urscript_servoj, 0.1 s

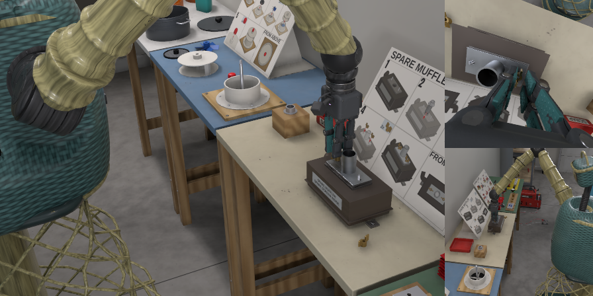R joints 144 32 11 114 -51 -43 32, 672 -330 124, 1 0 -100, -1 100 0, 17. Torso joints 662. Base. Camera 44 -1319 812, 28 82 -50, 93 -37 -7
servoj([2.5115, 0.5522, 0.1958, 1.9810, -0.8933, -0.7498, 0.5513])
rq_move(216)
set_torso([0.662])
set_base([0.000, 0.000, 0.0000])

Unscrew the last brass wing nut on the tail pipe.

servoj([2.4922, 0.5972, 0.2335, 1.9854, -0.9603, -0.7763, 0.3445])
rq_move(255)
